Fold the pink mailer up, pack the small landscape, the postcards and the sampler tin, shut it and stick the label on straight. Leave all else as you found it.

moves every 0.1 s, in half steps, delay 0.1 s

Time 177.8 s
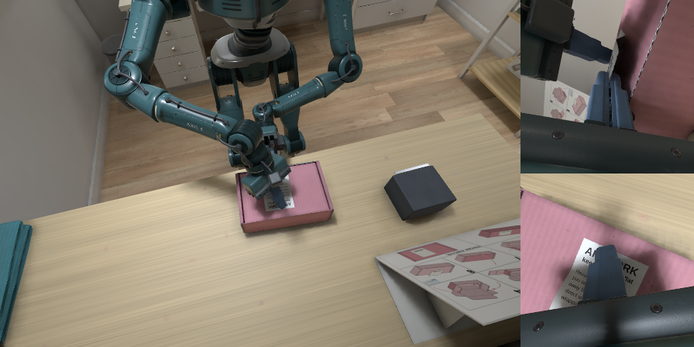C559 R506654319535586463427501432000e419596372 L502652340514503401500600503000e560636428

hold
L499498502500500500516
hold
L499496504
L499496504
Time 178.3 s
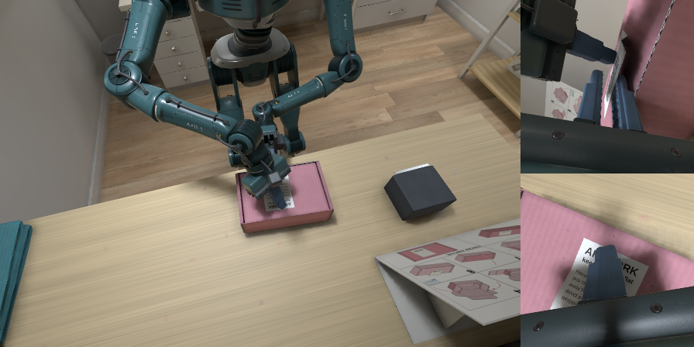C559 R506654319535586463427500432000e419596372 L502650341514503401500600503015e560636428

L500496510
L498492532
R497510500 L503490551
R495494509 L528482551503500503500e545500524
R495478519 L559472542506500502500e571488524
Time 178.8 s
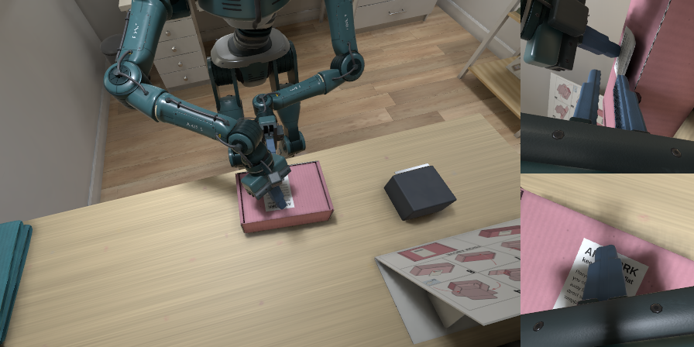C559 R506654320535586464427501432000e419596372 L504648350514505401499600505016e565637432

R496472530 L585462535507500501500e590478529
R497482539 L602456533509500502500e602468536
R496502533 L607456530509500502500e603456542
R497516520 L601458527508500499500e594450542
R497526513 L564472516506500499500
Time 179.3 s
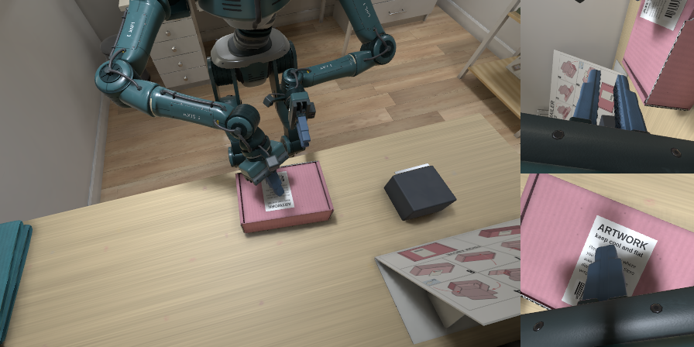C559 R505652328534587463427500432000e415595372 L529637359513513402498599513016e591628442

R499528507
R500518503
R499506502
R498490512
R498474522
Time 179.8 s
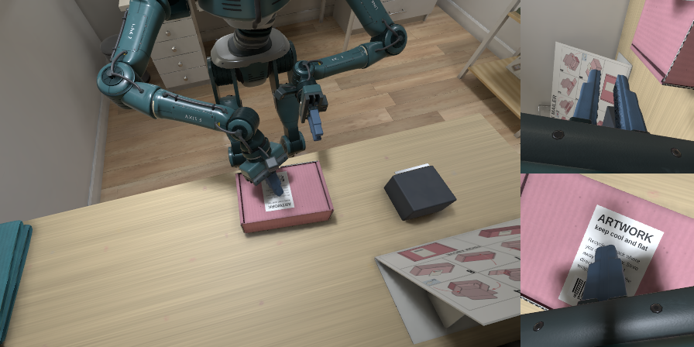C559 R504654329534586463427500432000e414597373 L532636359513514402498599514016e593626443

R496470530
R494484536
R495504532e490498502
R498518522
R498526512
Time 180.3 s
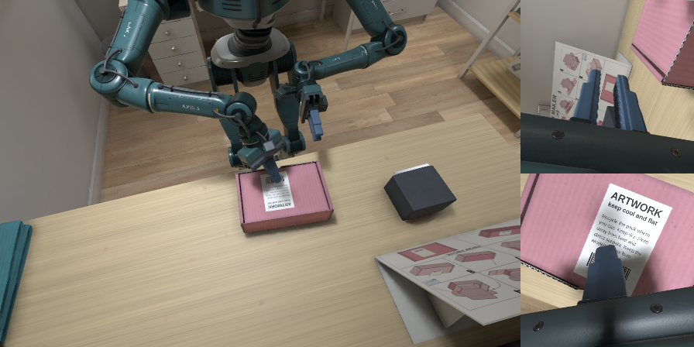C559 R503651337534587463427500432000e411595373 L532636359513514402498599514016e593626443

R499530507
R500520503
hold
hold
R491466508502500501540 L500500500500500500524
